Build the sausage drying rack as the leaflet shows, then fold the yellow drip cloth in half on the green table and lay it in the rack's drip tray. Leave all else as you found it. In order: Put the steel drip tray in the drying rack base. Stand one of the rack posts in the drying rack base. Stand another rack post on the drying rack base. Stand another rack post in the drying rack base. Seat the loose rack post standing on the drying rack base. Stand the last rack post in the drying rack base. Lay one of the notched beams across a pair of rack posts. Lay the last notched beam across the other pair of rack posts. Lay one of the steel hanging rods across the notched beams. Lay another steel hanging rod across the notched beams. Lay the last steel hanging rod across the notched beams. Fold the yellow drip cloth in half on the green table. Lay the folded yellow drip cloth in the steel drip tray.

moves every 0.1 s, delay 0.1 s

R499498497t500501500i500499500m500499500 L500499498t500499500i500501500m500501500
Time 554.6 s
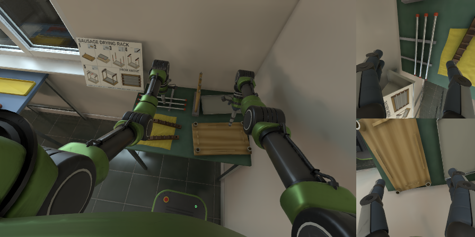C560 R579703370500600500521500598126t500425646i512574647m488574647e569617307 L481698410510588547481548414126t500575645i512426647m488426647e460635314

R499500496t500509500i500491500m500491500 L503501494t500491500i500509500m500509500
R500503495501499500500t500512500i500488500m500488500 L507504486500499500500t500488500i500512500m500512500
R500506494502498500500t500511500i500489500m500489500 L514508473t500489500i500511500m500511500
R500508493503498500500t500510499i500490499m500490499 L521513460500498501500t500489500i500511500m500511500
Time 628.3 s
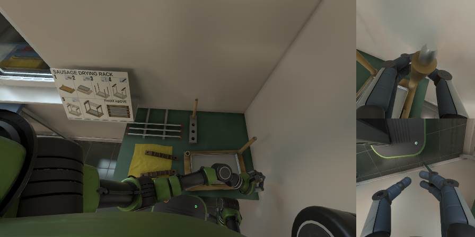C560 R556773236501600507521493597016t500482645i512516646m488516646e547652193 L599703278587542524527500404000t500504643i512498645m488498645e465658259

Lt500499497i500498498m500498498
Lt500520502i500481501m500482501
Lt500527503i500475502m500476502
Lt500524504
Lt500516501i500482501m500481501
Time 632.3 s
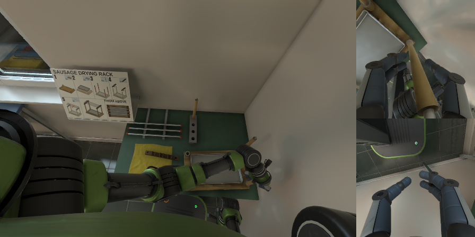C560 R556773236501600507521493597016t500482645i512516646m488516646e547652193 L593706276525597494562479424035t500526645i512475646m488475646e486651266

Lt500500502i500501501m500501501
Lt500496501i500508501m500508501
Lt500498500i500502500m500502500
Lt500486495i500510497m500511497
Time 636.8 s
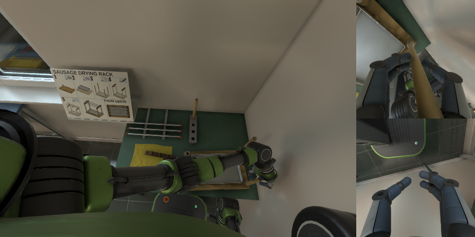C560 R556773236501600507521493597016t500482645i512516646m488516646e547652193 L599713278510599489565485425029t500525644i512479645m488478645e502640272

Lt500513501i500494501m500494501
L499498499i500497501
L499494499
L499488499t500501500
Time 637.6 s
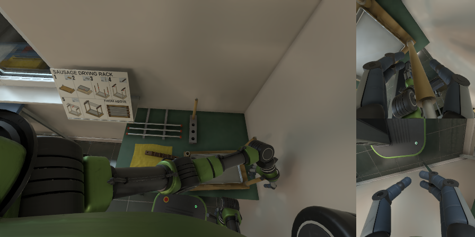C560 R556773236501600507521493597016t500482645i512516646m488516646e547652193 L599709278510599489564485425050t500537646i512469647m488470647e501641271

hold
L499499499
hold
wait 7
L499491503t500497500i500503500m500502500
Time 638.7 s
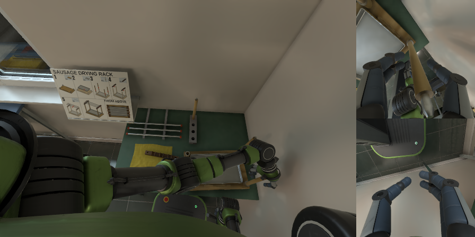C560 R556773236501600507521493597016t500482645i512516646m488516646e547652193 L599708278510599489564485425046t500533646i512469647m488470647e501641271

L499485509501500499500t500494499i500504499m500504499
L497484526503499496500t500497500i500502500m500502500
L493490542504499493500t500493498i500506499m500506499
L485497555506499490500t500501500i500500501m500500501
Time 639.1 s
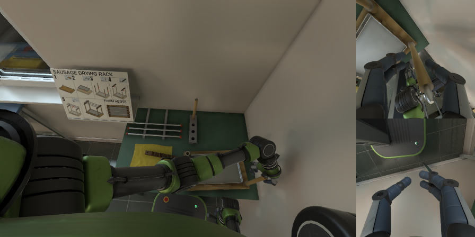C560 R556773236501600507521493597016t500482645i512516646m488516646e547652193 L599704283512599490565485425039t500529645i512472646m488472646e500641272

L476503561508500489500
L466507560509501487500t500503501
L460508558510502487500i500499500m500499500
L456509555511502486500
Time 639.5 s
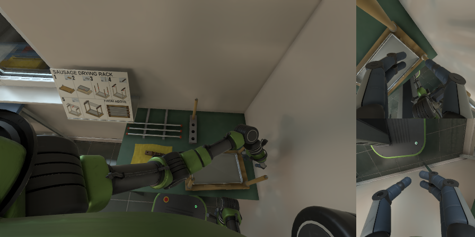C560 R556773236501600507521493597016t500482645i512516646m488516646e547652193 L592705302525597498562483424040t500529645i512473647m488473647e493645276

L455508554511502486500
L454508554512501486500
L454507554512501487500
L453506553512500487500
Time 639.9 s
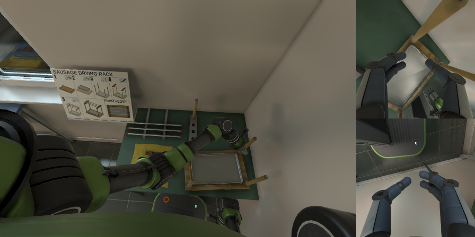C560 R556773236501600507521493597016t500482645i512516646m488516646e547652193 L579708321540591509558483420040t500529645i512472647m488472647e480651277

L452506553512500487500
L451505552513499486500
L450505551514499486500
L450504549514499486500
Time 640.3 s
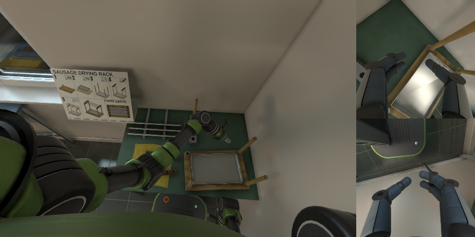C560 R556773236501600507521493597016t500482645i512516646m488516646e547652193 L564709339553582521555485418040t500529645i512472647m488472647e469654277

L449504549514499486500
L448504548514499487500
L448503548515498487500
L448502547515497487500
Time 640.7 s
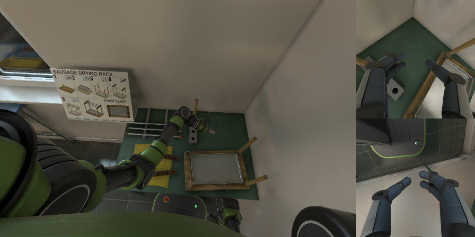C560 R556773236501600507521493597016t500482645i512516646m488516646e547652193 L548711355565569533554489417040t500529645i512472647m488472647e462656278

L447501547516497487500
L446499546516497487500
L446498545516497487500
L451498543515496488500
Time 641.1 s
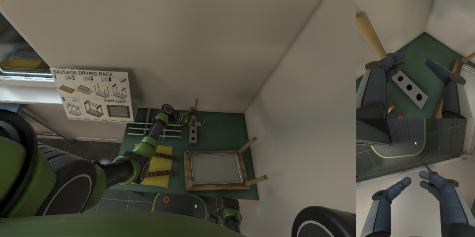C560 R556773236501600507521493597016t500482645i512516646m488516646e547652193 L531711371573551545555495417040t500529645i512472647m488472647e457655282

L460497541514496489500
L478497534510497493500
L496497525
L506498515502499499500
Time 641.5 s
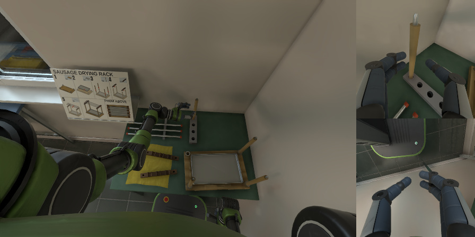C560 R556773236501600507521493597016t500482645i512516646m488516646e547652193 L520710384576535554558500418040t500529645i512472647m488472647e454652291

L507499507
hold
hold
hold
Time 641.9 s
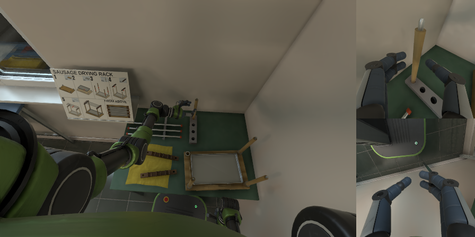C560 R556773236501600507521493597016t500482645i512516646m488516646e547652193 L521710388576535555558500419040t500529645i512472647m488472647e455649296

hold
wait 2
L501499499
hold
hold
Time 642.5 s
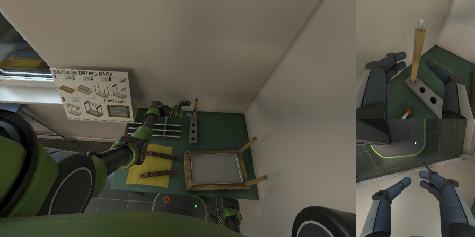C560 R556773236501600507521493597016t500482645i512516646m488516646e547652193 L521710388576535555558500419040t500529645i512472647m488472647e455649296

hold
hold
L505500502t500495500i500505500m500505500
L511500505501500499500
L516499508t500499500i500501500m500501500
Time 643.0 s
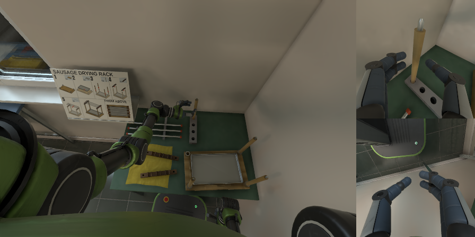C560 R556773236501600507521493597016t500482645i512516646m488516646e547652193 L522710388576535555558500419039t500529645i512473647m488473647e455649297

L516499509t500494499i500505499m500506499
L511499506t500499500i500501500m500501500
hold
hold
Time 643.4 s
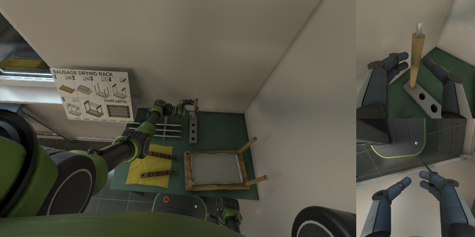C560 R556773236501600507521493597016t500482645i512516646m488516646e547652193 L527710390577534555558500419028t500523645i512478646m488478646e458646302

Lt500497500i500504500m500504500
Lt500495500i500505500m500505500
Li500505500m500505500
Lt500496500i500505500m500505500
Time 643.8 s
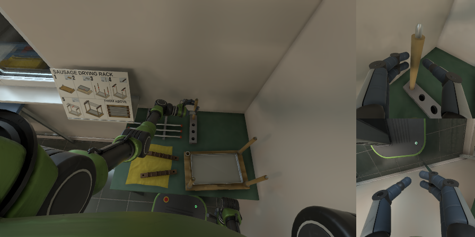C560 R556773236501600507521493597016t500482645i512516646m488516646e547652193 L527710391577534555558500419025t500522645i512480647m488480647e458646302

Lt500496500i500505500m500505500
Lt500496500i500505500m500505500
L500499499t500501500i500501500m500502500
Lt500491496i500507497m500507497
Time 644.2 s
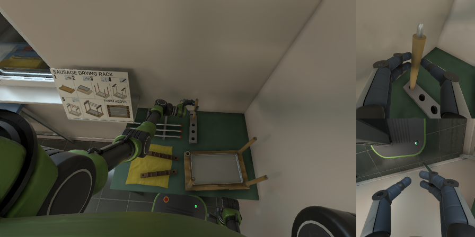C560 R556773236501600507521493597016t500482645i512516646m488516646e547652193 L527710391576534555558500419017t500518646i512484647m488485647e458646302

Lt500481491i500514494m500514494
Lt500474487i500520491m500520491
L500498499
L500490499
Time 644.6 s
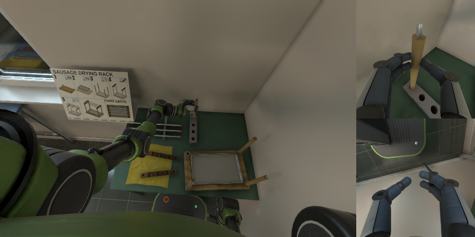C560 R556773236501600507521493597016t500482645i512516646m488516646e547652193 L527710391576534555558500419013t500516644i512485646m488486646e458646302

L500480498t500477489
L499468493500501500500i500520491
L497461484
L493466468500503500500
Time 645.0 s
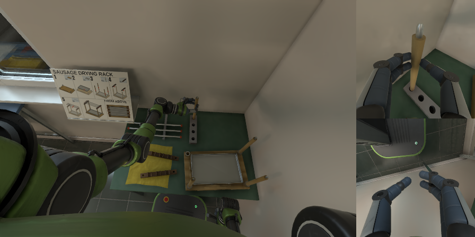C560 R556773236501600507521493597016t500482645i512516646m488516646e547652192 L527703390577534555558500418013t500516644i512485646m488486646e457648298

L490477451500504500500
L488488439500504500500
L487493435501505500500
L487494434501505501500
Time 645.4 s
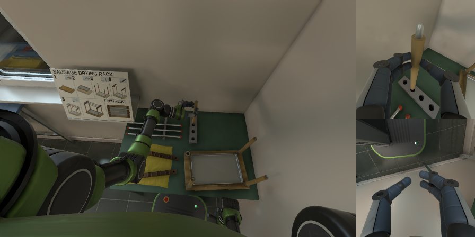C560 R556773236501600507521493597016t500482645i512516646m488516646e547652193 L524696375578535552555500416013t500516644i512485646m488486646e453656282

L487494434501505501500
L487494434500505501500
L487494433500505500500
L487495434500505500500
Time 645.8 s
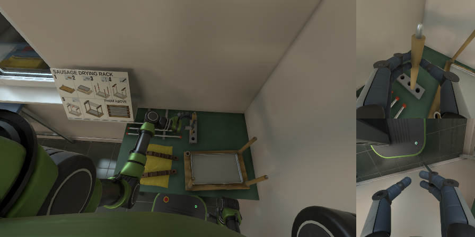C560 R556773236501600507521493597016t500482645i512516646m488516646e547652193 L520694354580536548550502414013t500516644i512485646m488486646e449660262

L488495434500505500500
L488497437500505500500
L489499442500505501500
L491503456
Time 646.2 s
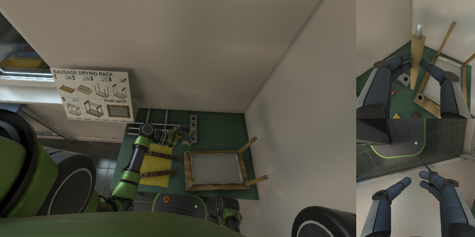C560 R556773236501600507521493597016t500482645i512516646m488516646e547652193 L516693333583536543546502411013t500516644i512485646m488486646e445660243

L495507471500503500500
L497508485
L499507493
hold
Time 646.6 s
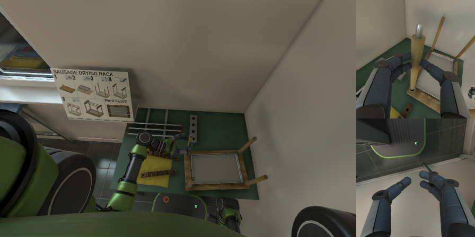C560 R556773237501600507521493597016t500482645i512516646m488516646e547652193 L514695323584536541543502410013t500516644i512485646m488486646e443658234

hold
hold
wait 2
L498501500
L497502501
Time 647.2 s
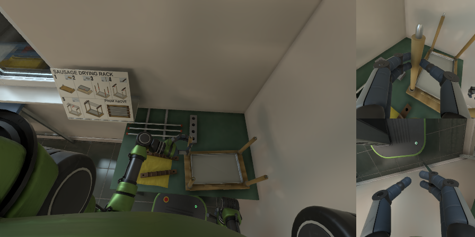C560 R556773236501600507521493597016t500482645i512516646m488516646e547652193 L514696323584536541543502410013t500516644i512485646m488486646e443658233

L498504501
L499505501t500478490m500520491
L500506500
L499507499
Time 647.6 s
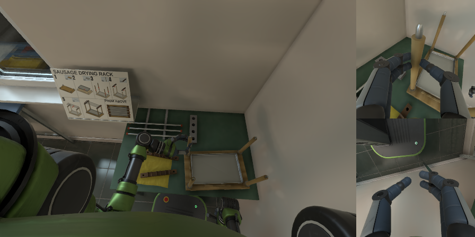C560 R556773236501600507521493597016t500482645i512516646m488516646e547652193 L513697323584536541543502410013t500516644i512485646m488486646e444658234

L499507499
L499507499
hold
hold
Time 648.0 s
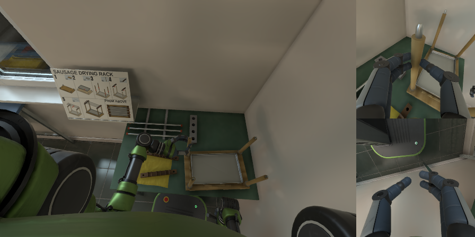C560 R556773236501600507521493597016t500482645i512516646m488516646e547652193 L513699323584536541543502410013t500516644i512485646m488486646e444658234

hold
L500501499
L500500498t500483493i500516493m500515493
L500499498t500494498i500506498m500505498
Lt500501500i500499500m500499500
Lt500502500i500498500m500498500
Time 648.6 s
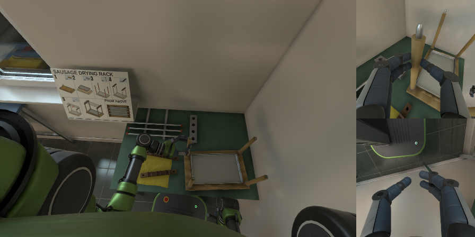C560 R556773236501600507521493597016t500482645i512516646m488516646e547652193 L513699323584536541543502410014t500516644i512485646m488486646e444658234

Lt500503500i500497500m500497500
Lt500504500i500496500m500496500
Lt500511501i500489500m500488500
Lt500509501
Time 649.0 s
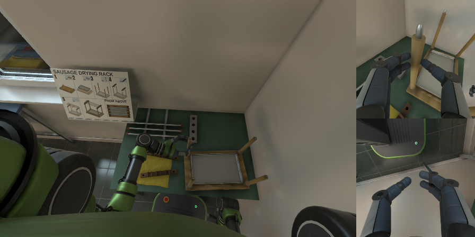C560 R556773236501600507521493597016t500482645i512516646m488516646e547652193 L513699323584536541543502410022t500521644i512481647m488482646e444658234

Lm500492500
hold
L500500500500500501500t500504500i500496500m500496500
L500500501498499504500t500509500i500492500m500491500
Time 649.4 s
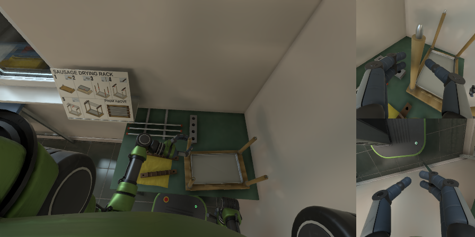C560 R556773236501600507521493597016t500482645i512516646m488516646e547652193 L513699323584536541543502410039t500528645i512472647m488472646e444658233

L501499502495497507500i500492500m500492500
L502499502491495511500
L502499503489494515500
L502499503487493517500
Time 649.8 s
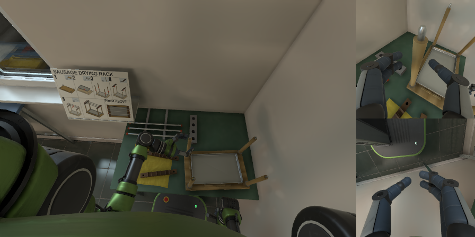C560 R556773236501600507521493597016t500482645i512516646m488516646e547652193 L513699323579546541546500411055t500537645i512465647m488465646e443658233

L502499504487493517500
L502499504487493517500
L503500504487493517500
L503500505487493518500
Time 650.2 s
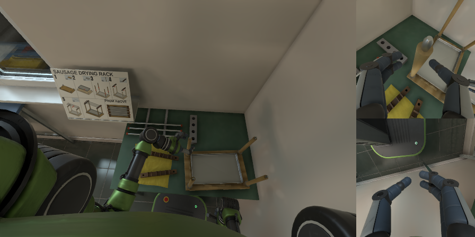C560 R556773236501600507521493597016t500482645i512516646m488516646e547652193 L513699324565566538553497415056t500537645i512464647m488464646e442658236

L503500505487493518500
L503500504486493518500
L503499504486492518500
L503500505486492518500
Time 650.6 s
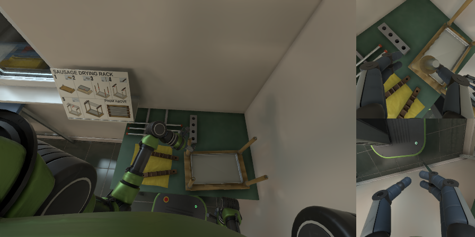C560 R556773236501600507521493597016t500482645i512516646m488516646e547652193 L514700326547582532560496420056t500537645i512464647m488464646e442659242

L503500505487493518500
L503501505487493517500
L503500504487493517500
L502500504489494514500
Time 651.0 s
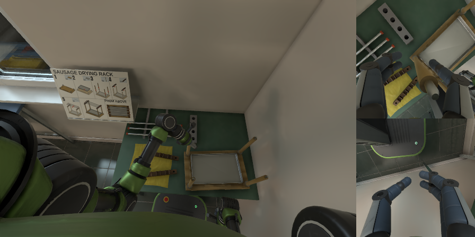C560 R556773236501600507521493597016t500482645i512516646m488516646e547652193 L515700327527594522567498426056t500537645i512464647m488464646e446660252

L502499503491495511500
L501500501494497507500
hold
L499500499499500502500
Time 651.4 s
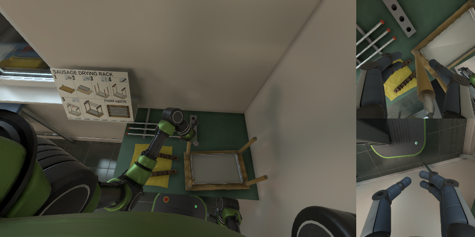C560 R556773236501600507521493597016t500482645i512516646m488516646e547652193 L515701328514598513571499430056t500537645i512464647m488464646e451660259

L499500500500500501500
hold
hold
hold
hold
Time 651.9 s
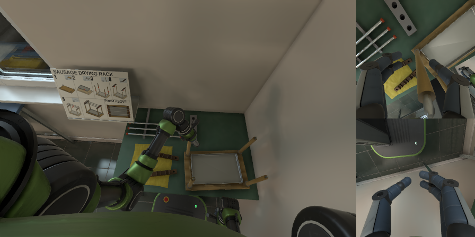C560 R556773236501600507521493597016t500482645i512516646m488516646e547652193 L515701328513598513571500430056t500537645i512464647m488464646e451660260

L500505500
L499510500
L499516501
L499517501
L500518501
